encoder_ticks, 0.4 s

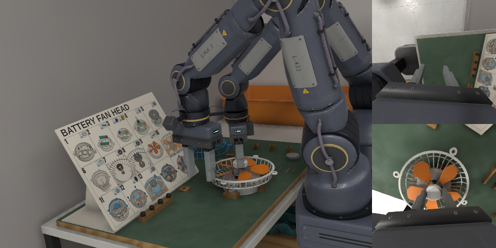R joints -64 52 -49 108 27 45 154, 397 -30 101, 0 0 -100, 51 -86 0, 41. L joints 14 5 13 122 -26 56 -84, 342 261 184, 0 0 -100, 99 -15 0, 47. Torso joints 519. Base. Camera -223 1109 590, 55 -79 -27, -83 -54 -11
1316,2644,1487,3282,2358,2557,3796,41,2205,2109,2197,3432,1749,2680,1093,47,519,0,0,2048

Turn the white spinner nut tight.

1307,2656,1471,3281,2379,2565,3855,39,2205,2109,2197,3432,1749,2680,1093,47,519,0,0,2048
